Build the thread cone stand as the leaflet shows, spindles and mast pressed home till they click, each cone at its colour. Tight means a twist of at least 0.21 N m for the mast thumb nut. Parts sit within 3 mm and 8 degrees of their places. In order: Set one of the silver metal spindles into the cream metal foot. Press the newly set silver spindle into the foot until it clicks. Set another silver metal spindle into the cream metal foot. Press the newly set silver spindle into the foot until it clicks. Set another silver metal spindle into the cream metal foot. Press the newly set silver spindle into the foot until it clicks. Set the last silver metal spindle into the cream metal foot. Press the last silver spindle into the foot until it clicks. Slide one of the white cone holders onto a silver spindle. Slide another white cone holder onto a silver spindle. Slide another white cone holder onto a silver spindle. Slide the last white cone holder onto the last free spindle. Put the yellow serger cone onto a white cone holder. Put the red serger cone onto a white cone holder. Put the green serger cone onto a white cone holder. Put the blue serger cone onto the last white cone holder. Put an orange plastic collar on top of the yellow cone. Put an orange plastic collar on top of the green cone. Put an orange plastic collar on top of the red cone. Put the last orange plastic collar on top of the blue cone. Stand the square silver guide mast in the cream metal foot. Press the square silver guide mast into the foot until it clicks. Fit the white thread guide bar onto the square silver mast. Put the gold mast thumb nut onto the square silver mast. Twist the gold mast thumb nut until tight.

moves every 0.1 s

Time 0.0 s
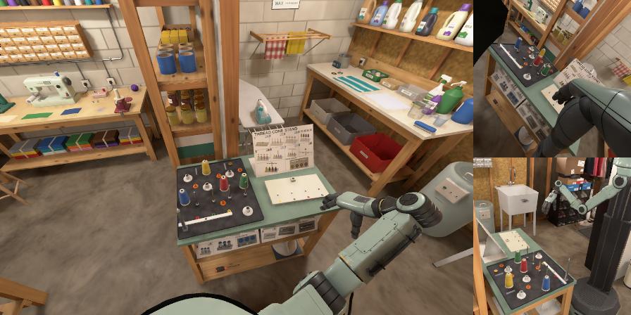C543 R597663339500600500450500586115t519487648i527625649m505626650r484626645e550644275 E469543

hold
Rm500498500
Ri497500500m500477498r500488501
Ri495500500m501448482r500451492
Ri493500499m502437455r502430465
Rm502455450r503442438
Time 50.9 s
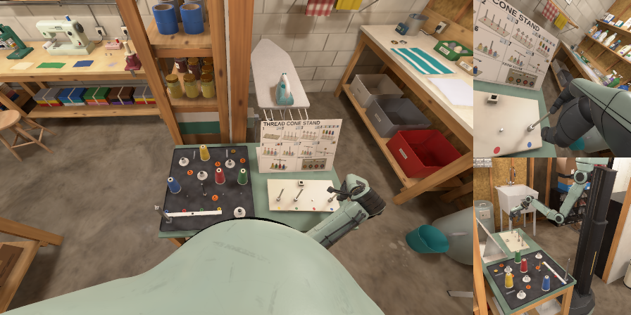C554 R616690338505600507554491583020t520529649i520582649m508552590r486549579e531660263 E512554

R499510499t499501500i499502501
R498497499t500502500i500501501
R493482500t500506499i500496500m500500498r500500499
R477473504t501511498i501490498m500499496r500500496
R458476504499499500500t500499500i500499500m499500500r500500501
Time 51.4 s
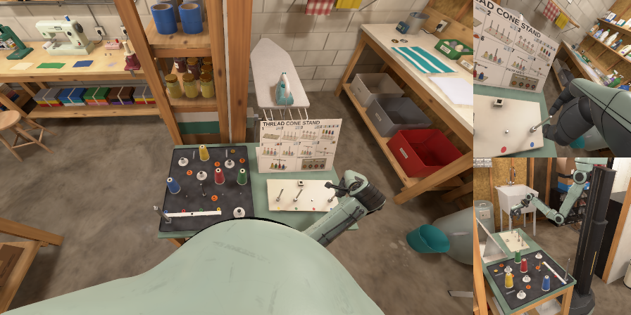C554 R610684338504600505555494583012t520535648i520579649m508552588r486549578e528660263 E512554

R447485504t500496501
R444493505500499501500
R445499505500498501500
R445501505m500500501
R445502505500498501500
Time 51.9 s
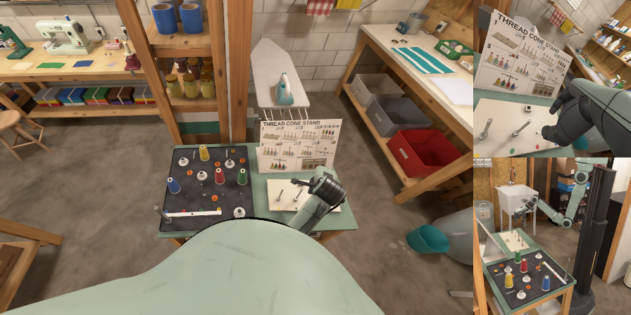C554 R578680341504600505553494585017t520531649i520581650m508552589r486549580e512664256 E512554

R444503505
R444503505500498501500
R445503505
R446503505501498501500
R446503505
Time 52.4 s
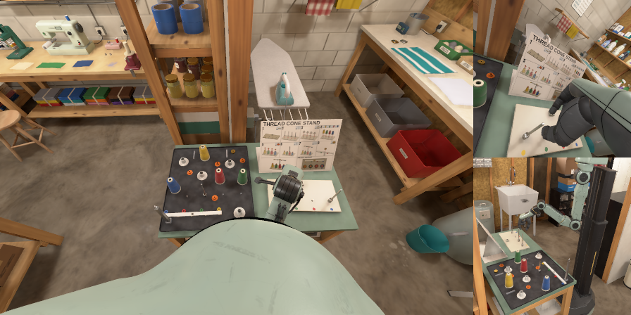C554 R548681344504600506550493586017t520531649i520581650m508552590r486549580e501666245 E512554

R446503504500498501500
R447503505500498501500
R448503505500498501500
R448503505501498501500
R448503504501498501500
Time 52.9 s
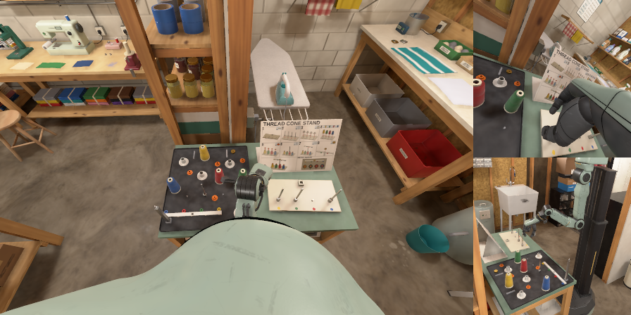C554 R518683347504600507548492587017t520531649i520581650m508552590r486549580e501665237 E512554

R448503504500498501500
R448503505
R446503506500498501500
R445503506
R445503505500498501500
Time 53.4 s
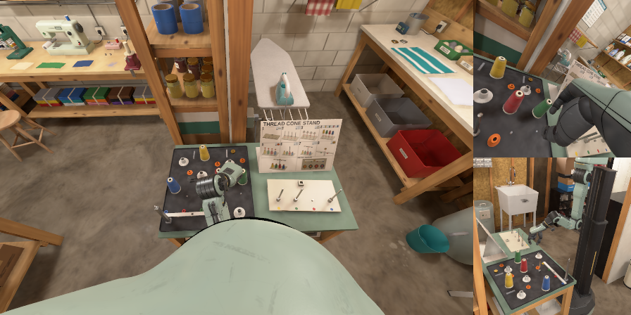C554 R489684350505600507546491589017t520531649i520582650m508552590r486549580e502666242 E512554

R446503505
R446503506500498502500
R449503505
R455503504499499501500
R470501503
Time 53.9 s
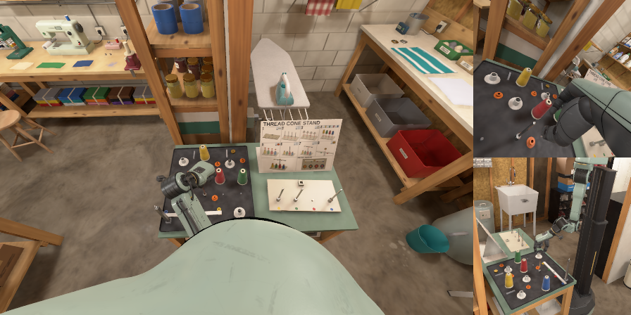C554 R462686352504600507544492589017t520531649i520582650m508552590r486549580e496665253 E512554

R488500501
hold
R502500500
hold
hold
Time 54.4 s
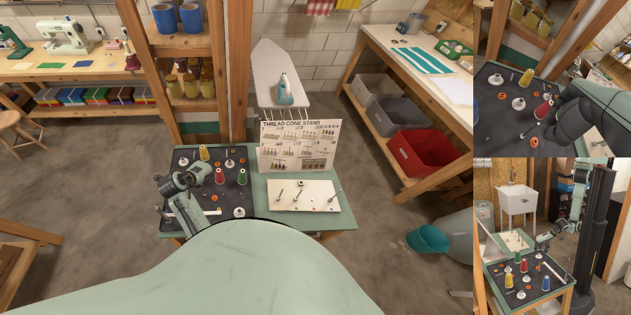C554 R460686353503600507544492590017t520531649i520582650m508552590r486549580e494665254 E512554

R497513502t500503500i500498500
R495525503t500506500i501495500
R496527502
R498523502t499505500i500495500
R499518501t500504500i500495500
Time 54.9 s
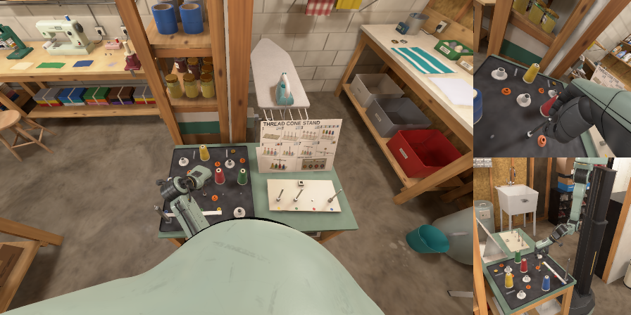C554 R459696354503600507544492590009t520537649i521577650m508552590r486549580e495665253 E512554

R500513500t500504500i500495500
Rt500505500i500495500
Rt500505500i501495500
R500500500t500505500i501495500
Rt500505500i501495500
